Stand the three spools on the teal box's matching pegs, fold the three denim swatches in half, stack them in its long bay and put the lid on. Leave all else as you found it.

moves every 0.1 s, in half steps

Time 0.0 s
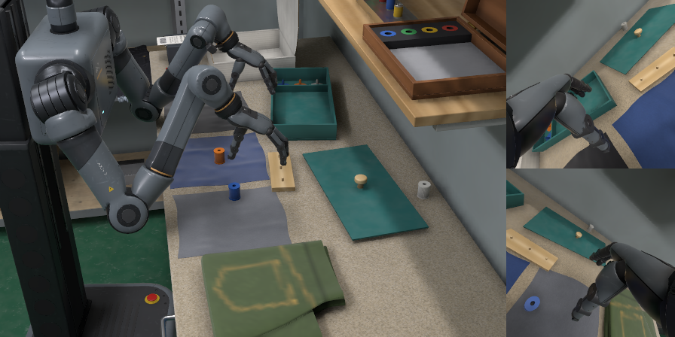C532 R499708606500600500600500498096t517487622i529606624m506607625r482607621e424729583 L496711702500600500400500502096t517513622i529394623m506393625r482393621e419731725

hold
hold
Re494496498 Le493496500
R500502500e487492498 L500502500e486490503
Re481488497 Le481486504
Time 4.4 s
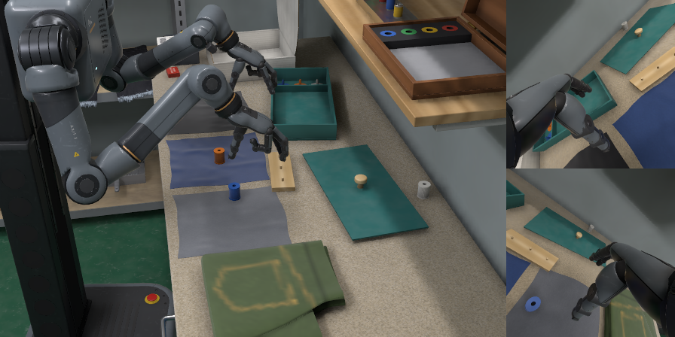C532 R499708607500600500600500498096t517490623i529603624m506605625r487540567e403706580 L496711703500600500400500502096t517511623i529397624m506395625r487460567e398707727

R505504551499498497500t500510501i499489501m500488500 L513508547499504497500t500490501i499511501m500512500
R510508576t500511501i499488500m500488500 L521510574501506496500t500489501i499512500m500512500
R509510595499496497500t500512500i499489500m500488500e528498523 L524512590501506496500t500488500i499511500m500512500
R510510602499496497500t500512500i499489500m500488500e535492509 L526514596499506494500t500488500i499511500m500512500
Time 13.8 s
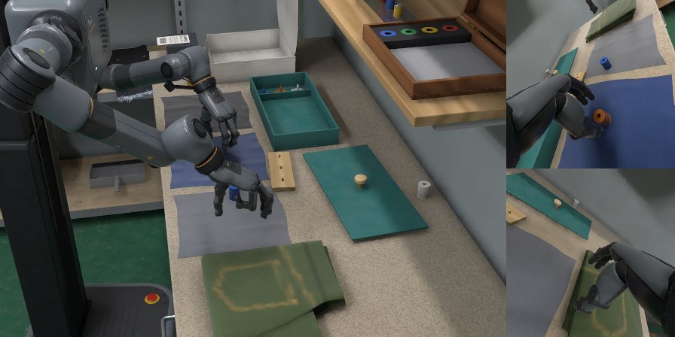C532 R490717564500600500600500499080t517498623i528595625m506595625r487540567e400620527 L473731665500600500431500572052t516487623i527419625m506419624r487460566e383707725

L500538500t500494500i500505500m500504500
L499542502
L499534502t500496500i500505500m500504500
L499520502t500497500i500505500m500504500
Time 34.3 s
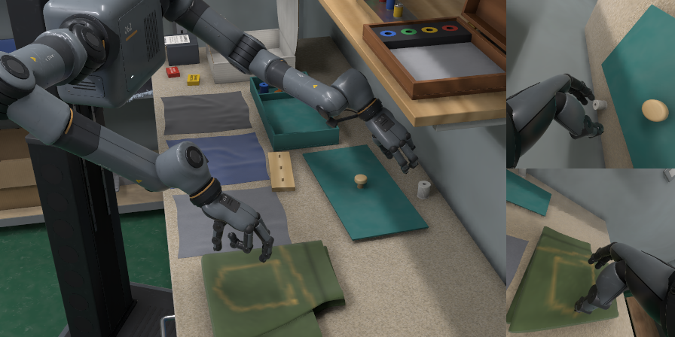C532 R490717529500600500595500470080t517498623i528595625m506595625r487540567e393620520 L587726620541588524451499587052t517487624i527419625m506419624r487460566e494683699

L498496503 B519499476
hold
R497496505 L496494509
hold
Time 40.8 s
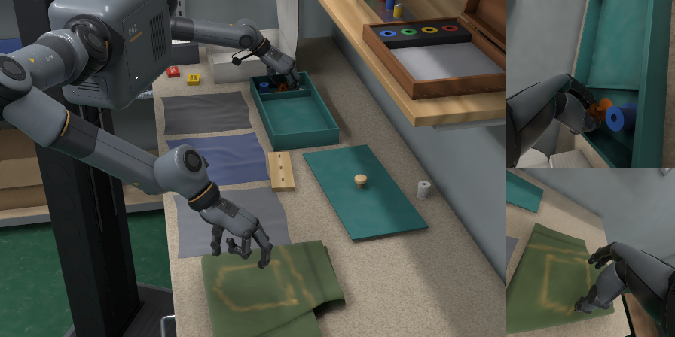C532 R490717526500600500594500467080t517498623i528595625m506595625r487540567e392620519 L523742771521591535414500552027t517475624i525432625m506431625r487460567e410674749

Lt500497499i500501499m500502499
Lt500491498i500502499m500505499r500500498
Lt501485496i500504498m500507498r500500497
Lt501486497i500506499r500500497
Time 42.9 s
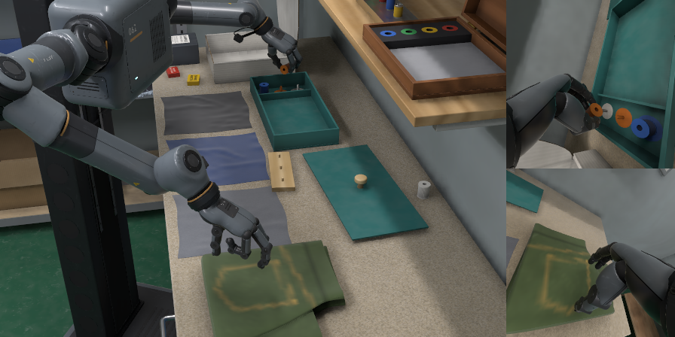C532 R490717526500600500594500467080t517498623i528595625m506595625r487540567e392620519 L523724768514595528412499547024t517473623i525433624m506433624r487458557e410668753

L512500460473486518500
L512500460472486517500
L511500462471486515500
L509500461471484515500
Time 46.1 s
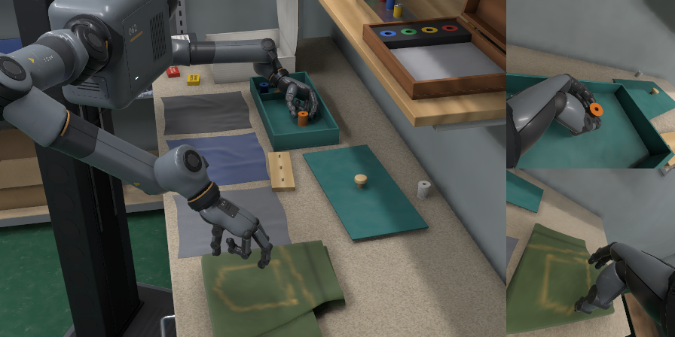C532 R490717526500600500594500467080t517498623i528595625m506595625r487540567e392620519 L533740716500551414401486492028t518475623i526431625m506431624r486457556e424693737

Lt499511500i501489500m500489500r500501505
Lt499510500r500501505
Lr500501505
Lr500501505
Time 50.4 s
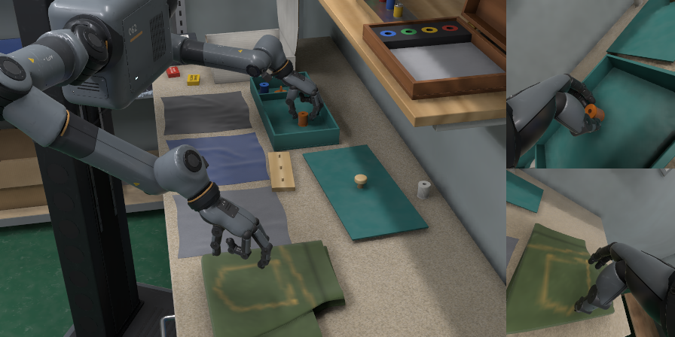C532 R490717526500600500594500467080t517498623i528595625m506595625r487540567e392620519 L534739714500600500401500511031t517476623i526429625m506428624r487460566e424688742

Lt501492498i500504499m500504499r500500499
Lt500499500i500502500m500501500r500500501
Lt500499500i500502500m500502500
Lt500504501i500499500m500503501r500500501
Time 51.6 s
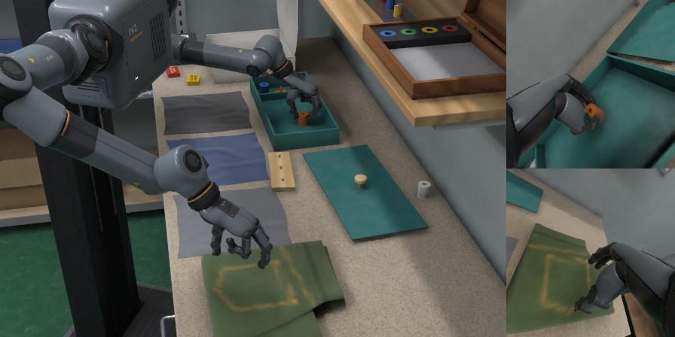C532 R490717526500600500594500467080t517498623i528595625m506595625r487540567e392620519 L534739714500600500401500511025t517474623i525432624m506434624r487460566e424688742

Lm500505498r500500497
Li500502499r500500497
Lt500494499m500506499r500500497
Lt500493498i500503499r500500497
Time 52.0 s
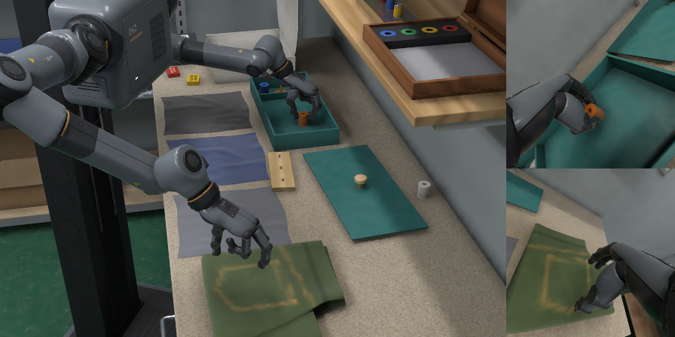C532 R490717526500600500594500467080t517498623i528595625m506595625r487540567e392620519 L534739714500600500401500511023t517473623i525433624m506435624r487460562e424688742

L500496500t500492498m500506498r500500497
L500478500
L499456502i500502500r500499498
L496436514500504500500m500506498
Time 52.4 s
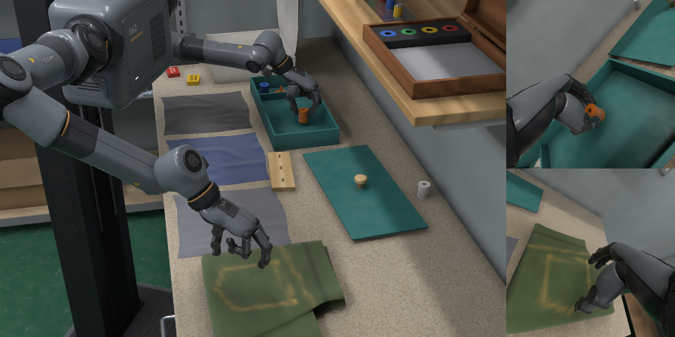C532 R490717526500600500594500467080t517498623i528595625m506595625r487540567e392620519 L534734714500600500401500511022t517473623i525434624m506435624r487459558e424687744

L492428531500512500500
L484446557500522500500t500491498r500499499
L478474581500530500500
L475492596499534502500i500503499m500507497r500499499
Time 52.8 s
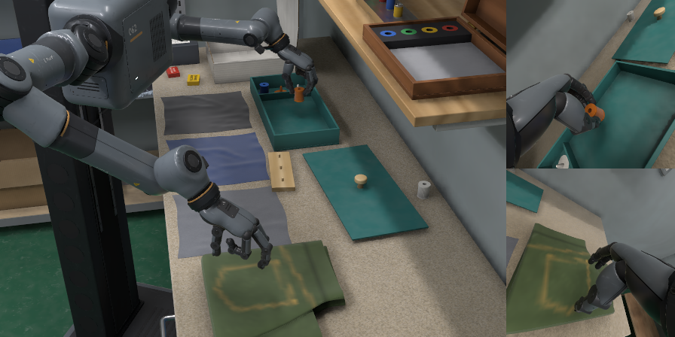C532 R490717526500600500594500467080t517498623i528595625m506595625r487540567e392620519 L531724723500600500403500523022t517473623i525433624m506435625r487458557e420675753

L476496599499536502500t501489497m500508497
L477498600500536500500t501488497i500504499e492450523
L477500600500534500500
L476500599502534501500
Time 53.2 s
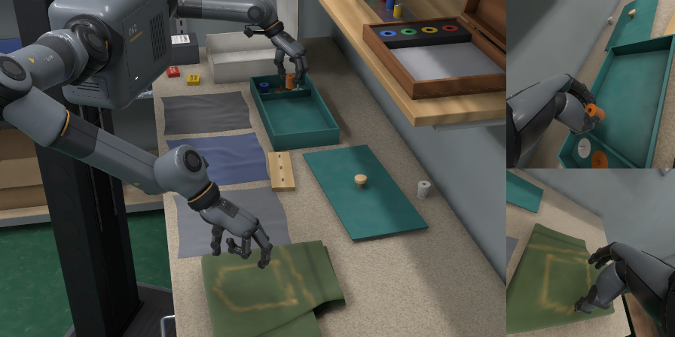C532 R490717526500600500594500467080t517498623i528595625m506595625r487540567e392620519 L526723745500600500412500548022t517473623i525434624m506435624r486458556e417663758

L475500596502536501500
L477508586499532502500
L481518569499526502500
L490530541500516500500
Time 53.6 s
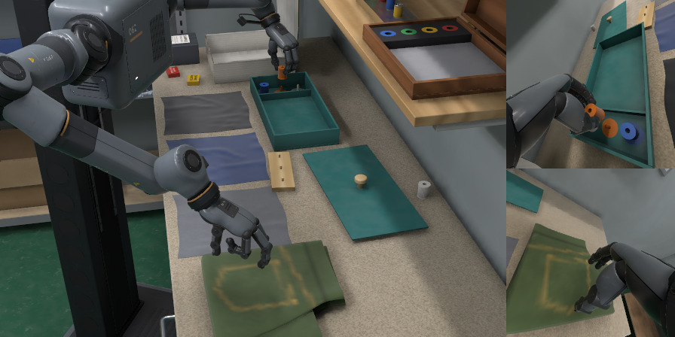C532 R490717526500600500594500467080t517498623i528595625m506595625r487540567e392620519 L520724765500600500426500568022t517473623i525434624m506435624r486458556e421663760

L496538517
L498526503t500490498i500503500
L498508499502500501500t500492499i500502500m500506498
hold
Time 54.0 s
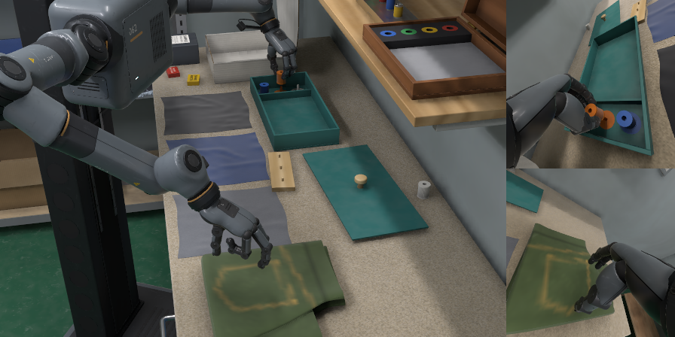C532 R490717526500600500594500467080t517498623i528595625m506595625r487540567e392620519 L519730769500600500430500571022t517473623i525434624m506435624r486458556e423665759

L500500500
hold
L502510501
L499520502
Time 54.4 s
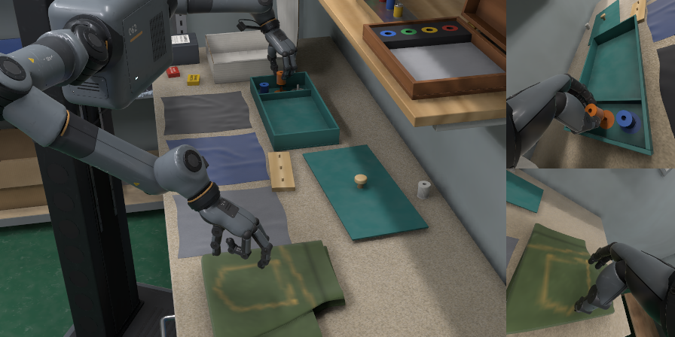C532 R490717526500600500594500467080t517498623i528595625m506595625r487540567e392620519 L519731769500600500430500571022t517473624i525434624m506435625r486458556e424665759

L499528502
L500530500
L500528500
L500524500
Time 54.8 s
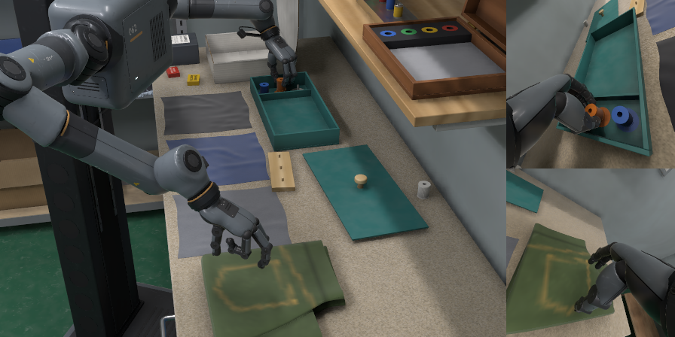C532 R490717526500600500594500467080t517498623i528595625m506595625r487540567e392620519 L519736769500600500430500571022t517473624i525434624m506435625r486458556e425668758

L500514500
L500504500
hold
hold
Lt500496499i500501500m500503499
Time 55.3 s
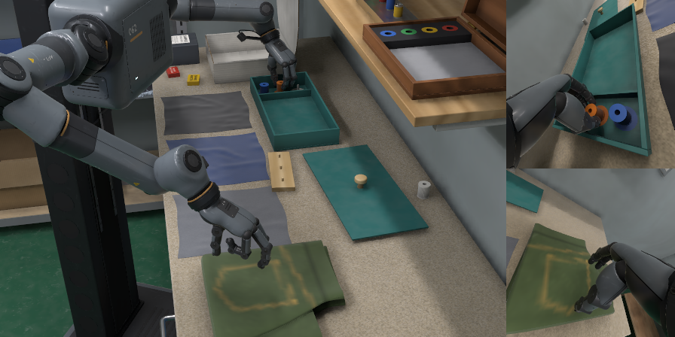C532 R490717526500600500594500467080t517498623i528595625m506595625r487540567e392620519 L519739769500600500430500571022t517473624i525434624m506435625r486458556e425668758

Lt499500500i500501500m500501500
Lt500501500i500499500m500499500
Lt500501500i500498500m500498500
Lt500502500i500497500m500498500
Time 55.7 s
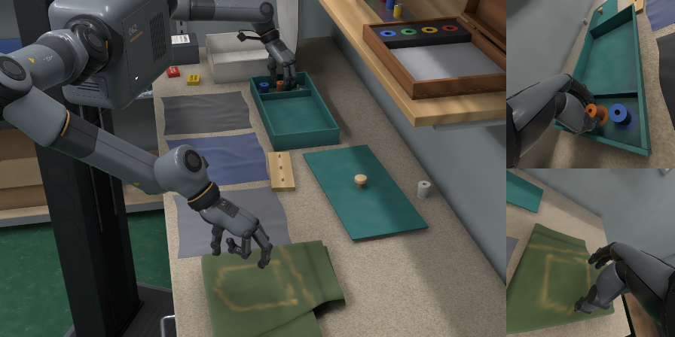C532 R490717526500600500594500467080t517498623i528595625m506595625r487540567e392620519 L519739769500600500430500571026t517475624i525432624m506433625r486458556e425668758

Lt500503500i500497500m500497500
Lt500505500i500495500m500494500r500501504
Lr500502506
Lt500502500r500502507
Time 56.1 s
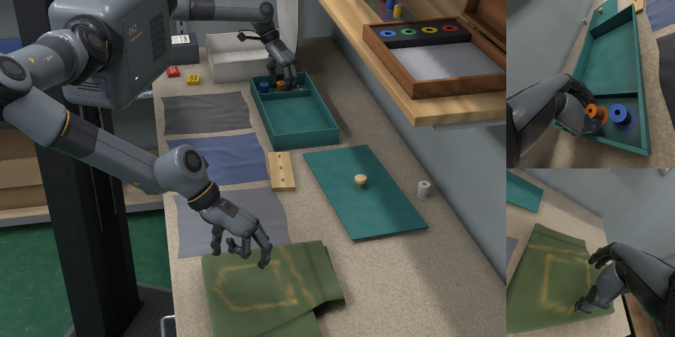C532 R490717526500600500594500467080t517498623i528595625m506595625r487540567e392620519 L519739769500600500430500571035t517479624i526428624m506428625r487459560e425668758

Lr500501505
Lr500500504
hold
L500488500r500500502
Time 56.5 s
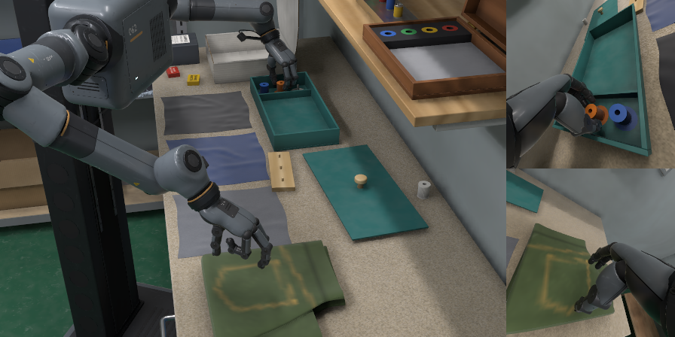C532 R490717526500600500594500467080t517498623i528595625m506595625r487540567e392620519 L519739769500600500430500571036t517480624i526427625m506427625r487460566e425668758

L500468500
L504450493
L508440484
L520442463e498476511
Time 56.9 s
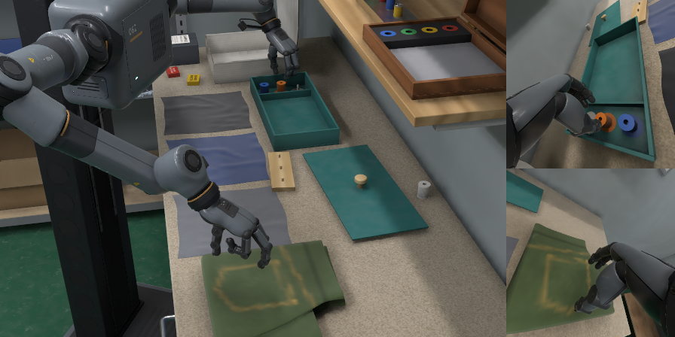C532 R490717526500600500594500467080t517498623i528595625m506595625r487540567e392620519 L520729767500600500430500571036t517480624i526427625m506427625r487460567e423665759

L536450438e510478511
L546464420501502498500t500505499i500495500m500495499
L548478409503504495500t500506499i501494500m500494499
L545488405504504493500t500505500m500495500
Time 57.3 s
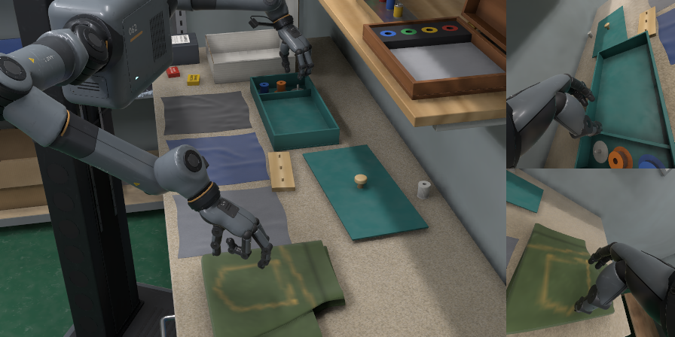C532 R490717526500600500594500467080t517498623i528595625m506595625r487540567e392620519 L531721749502600502431500572046t517484623i526422625m506422624r487460567e427662761

L544496404505504492500
L545500403505506492500
L545500403505506492500
L545502405505506492500
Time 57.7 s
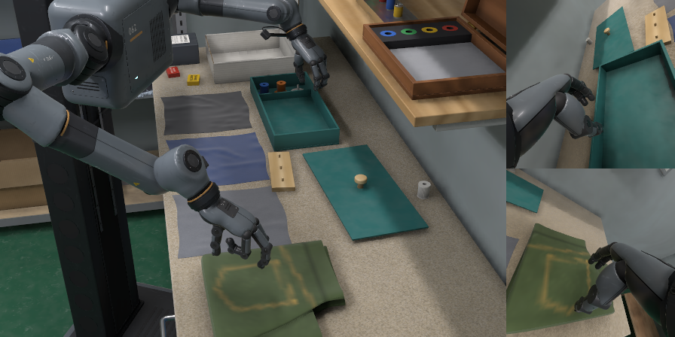C532 R490717526500600500594500467080t517498623i528595625m506595625r487540567e392620519 L541721728507599507434500575048t516486624i526421625m506421625r487460567e435663762

L547502404507506490500
L544502404507506490500
L544500404505506492500
L544500404505504492500
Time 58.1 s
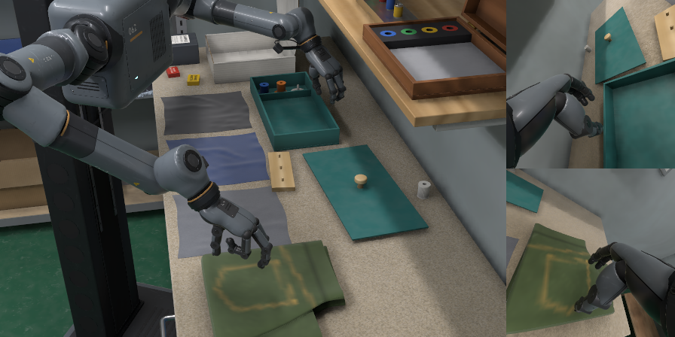C532 R490717526500600500594500467080t517498623i528595625m506595625r487540567e392620519 L551721707514598512437500578048t516486624i526421625m506421625r487460567e449667760

L545502405505504492500
L544504404505506492500
L544502404505506492500
L545502405505506489500
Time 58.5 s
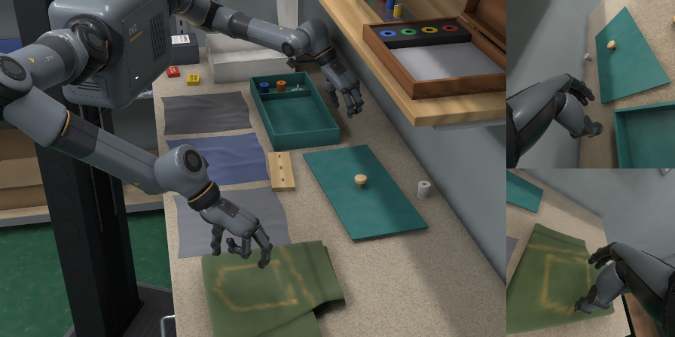C532 R490717526500600500594500467080t517498623i528595625m506595625r487540567e392620519 L561721686520597516441499580048t517486624i526421625m506421625r487460567e465674752

L545502405505506489500
L545502403505506492500
L544502404505506492500
L544502404504506491500
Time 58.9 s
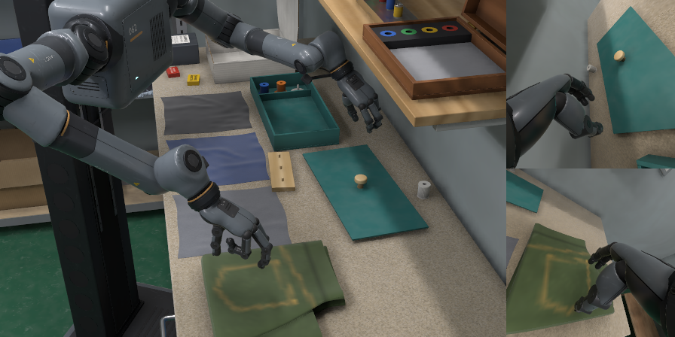C532 R490717526500600500594500467080t517498623i528595625m506595625r487540567e392620519 L570721667526595519444499583048t517486624i526421625m506421625r487460567e479681739

L544504404504506491500
L544504404505506492500
L545502405505506492500
L545502405504506491500
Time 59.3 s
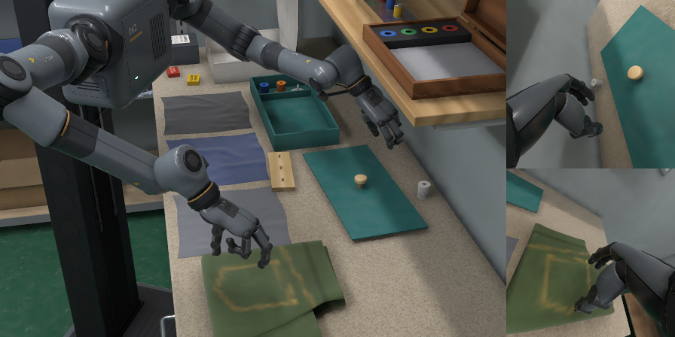C532 R490717526500600500594500467080t517498623i528595625m506595625r487540567e392620519 L582722643534592521448499585048t517486624i526421625m506421625r487460567e492684721

L543504406504504491500
L544508412504504491500
L546516420503504492500
L548526434502504494500
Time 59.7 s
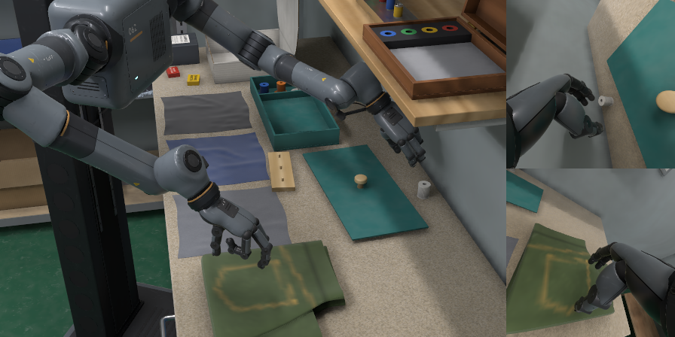C532 R490717526500600500594500467080t517498623i528595625m506595625r487540567e392620519 L592724624540589523450500587048t517486624i526421625m506421625r487460567e500682702

L546536451
L541538467
L534536477
L522526488
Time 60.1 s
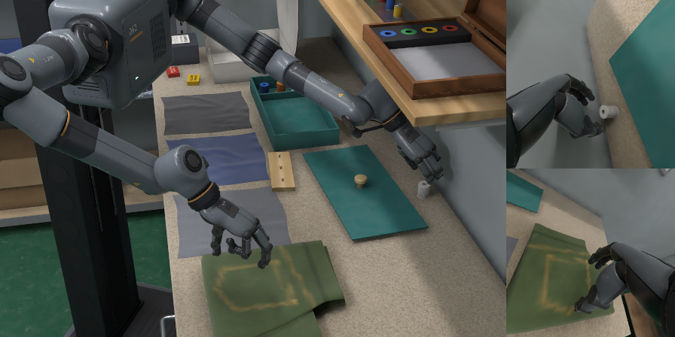C532 R490717526500600500594500467080t517498623i528595625m506595625r487540567e392620519 L600730618541588523451500587048t517486624i526421625m506421625r487460567e504679687

hold
L501506503
L501502503
hold
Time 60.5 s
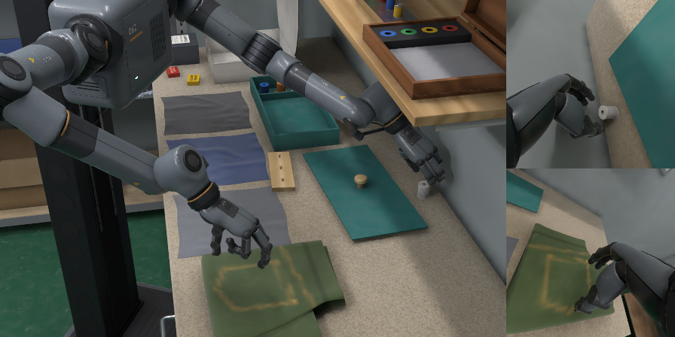C532 R490717526500600500594500467080t517498623i528595625m506595625r487540567e392620519 L601732617541588523451500587048t517486624i526421625m506421625r487460567e504678686

L500508500t500497500
L500520500t501493499i500502500m500502499r500500499
L500528500t500497500m500502500r500500501
L500530500t500497500i500501500r500500499
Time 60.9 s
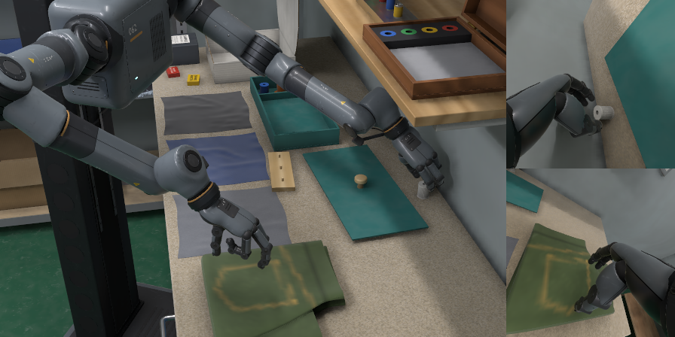C532 R490717526500600500594500467080t517498623i528595625m506595625r487540567e392620519 L601736617541588523451500587042t517481623i526422625m506423624r487460567e503679684

L501530503t500495500i500503500m500503500r500500498
L501526503t500497500i500505500m500504500r500499500
L498518499t500499500m500505500r500500501
Lt500498500i500501500m500501500
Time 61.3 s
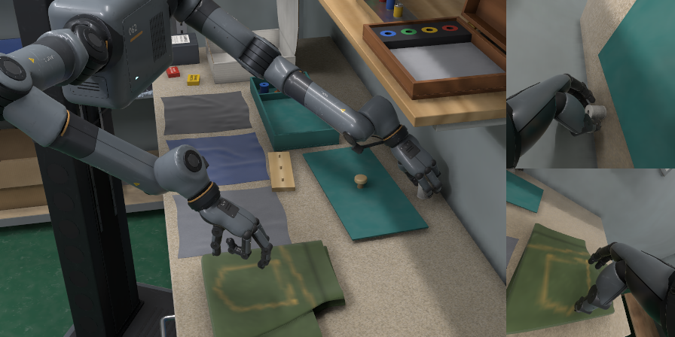C532 R490717526500600500594500467080t517498623i528595625m506595625r487540567e392620519 L601741617541588523451500587035t517478624i526427625m506427624r487459566e503679682

Lt500492499i500502500m500503500r500500498
Lt500499500i500501500m500501500r500501500
Lt500496499i500504499m500504499r500500499
Lt501493498i500506499m500506498r500500497
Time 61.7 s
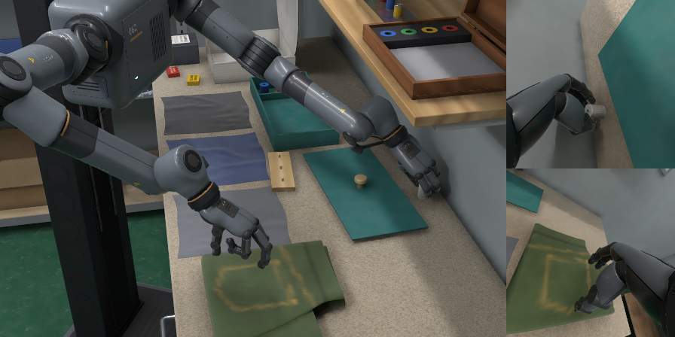C532 R490717526500600500594500467080t517498623i528595625m506595625r487540567e392620519 L601741617541588523451500587028t517474623i526430624m506430624r487460566e502679682

Lt501489497i499507499m500506498r500500497
Lt500494499i500503500m500504500r500500497
Lt500494499i500503500m500504500r500500497
Lt500493499i500504499m500505499
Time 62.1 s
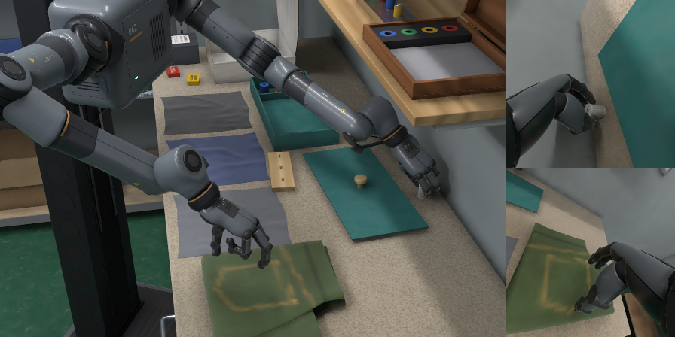C532 R490717526500600500594500467080t517498623i528595625m506595625r487540567e392620519 L601741617541588523451500587023t517471623i525432624m506431624r487460561e503679682

Lt500492498i500505499r500500497
Lm500506498
Lt501491498r500499497
hold
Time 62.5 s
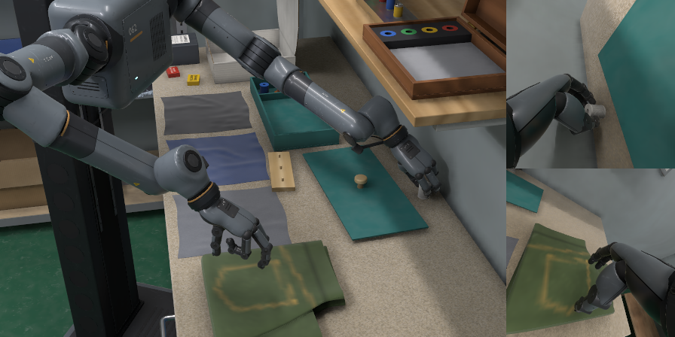C532 R490717526500600500594500467080t517498623i528595625m506595625r487540567e392620519 L601741617541588523451500587023t517471623i525432624m506432624r487459558e503679682

Lt501490498i500505499
Lr500499499
Lm500506498
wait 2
L500482500
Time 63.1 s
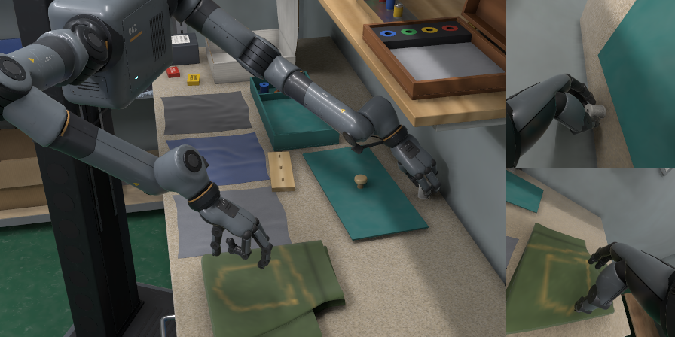C532 R490717526500600500594500467080t517498623i528595625m506595625r487540567e392620519 L601741617541588523451500587023t517471623i525433624m506432624r487458557e503679682

L496462502
L490446512500504500500
L482442527500508500500
L474450550500512500500
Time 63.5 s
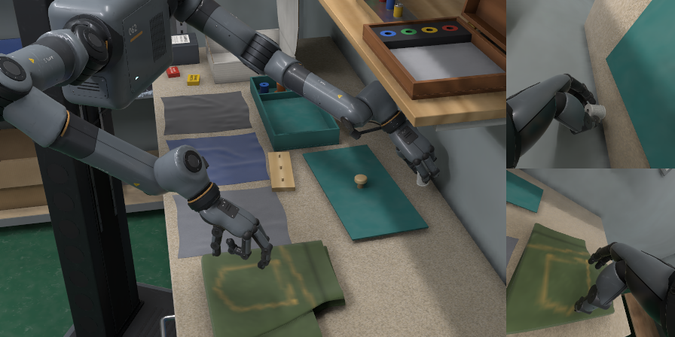C532 R490717526500600500594500467080t517498623i528595625m506595625r487540567e392620519 L599731620542588521454500589023t517471623i525433624m506432624r487458557e503680691

L466464573502516501500
L462472583502520501500
L461474582500520500500
L470480564500516500500
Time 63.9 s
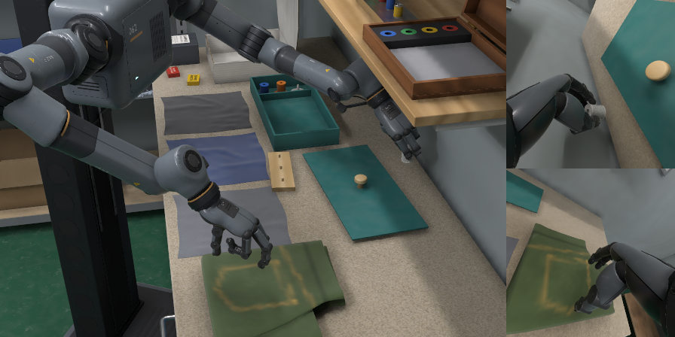C532 R490717526500600500595500467080t517498623i528595625m506595625r487540567e392620519 L591724636545588516466500594022t517471623i525433624m506432624r487458557e499681713

L480486542501510503500
L490494519501504503500
hold
hold
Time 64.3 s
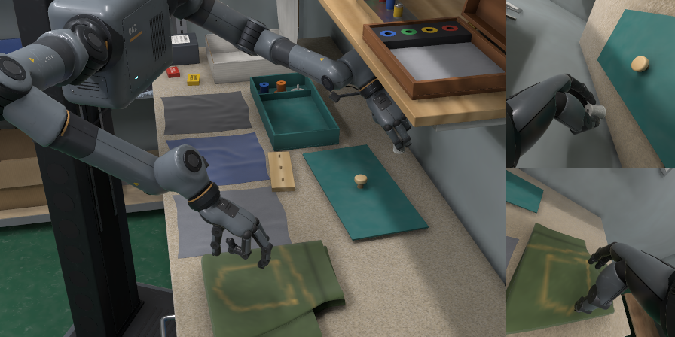C532 R490717526500600500594500467080t517498623i528595625m506595625r487540567e392620519 L588722642545588514470500595022t517471623i525433624m506432624r487458557e497679720

hold
B500500501
B498500508
B494500521
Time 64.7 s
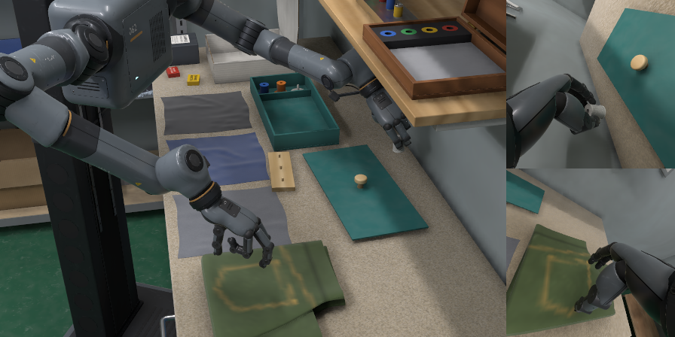C532 R490717527500600500595500468080t517498623i528595625m506595625r487540567e393620519 L588722643545588515469500595022t517471623i525433624m506432624r487458557e496679720

L499500504 B489500536
R499498504 L497498508 B484499547
B481499554
R499496504 L497498505 B480499559
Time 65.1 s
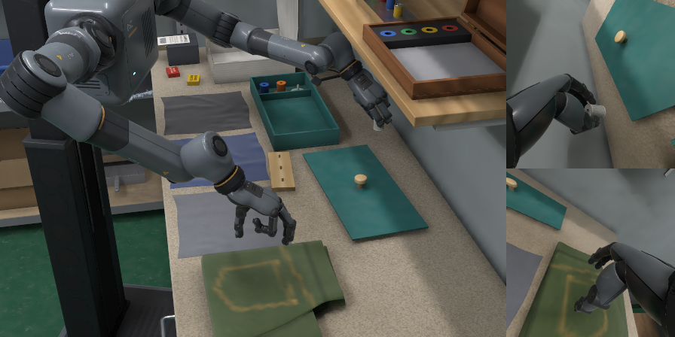C532 R503717545500600500599500485080t517498623i528595625m506595625r487540567e406620520 L578722677541588522453500588022t517471623i525433624m506432624r487458557e478679735

B478499564
B477499567
B478499566
L499498502 B480499562
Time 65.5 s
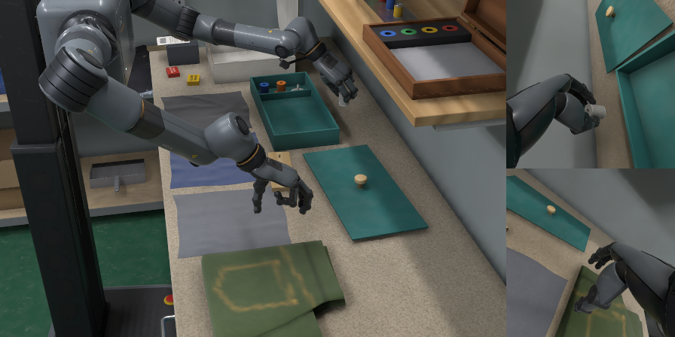C532 R512717569500600500600500506080t517498623i528595625m506595625r487540567e423620525 L559722714536588530436500577022t517471623i525433624m506432624r487458557e448679750

B483499556
B486499546
L502500497 B490500533
R501502496 L503500495 B494500520
